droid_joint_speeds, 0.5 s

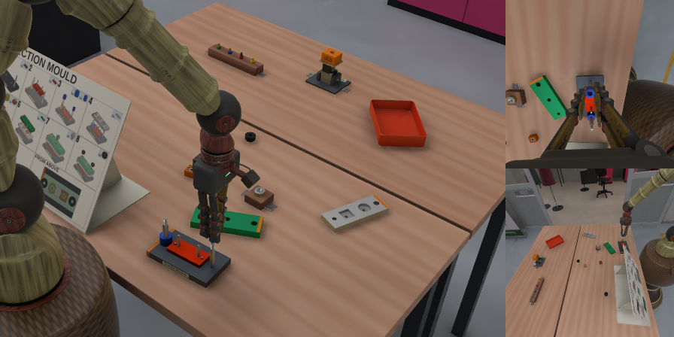R joints 19 -7 28 120 -1 39 -127, 395 -125 131, -1 0 -100, -95 -32 1, 18. Torso joints 236. Base. Camera -245 -981 1100, 52 60 -61, 78 -62 5

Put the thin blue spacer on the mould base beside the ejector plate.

[0.00, 0.01, 0.04, 0.02, 0.01, -0.08, -0.01, 1.00, 0.000, 0.000, 0.000, 0.000]
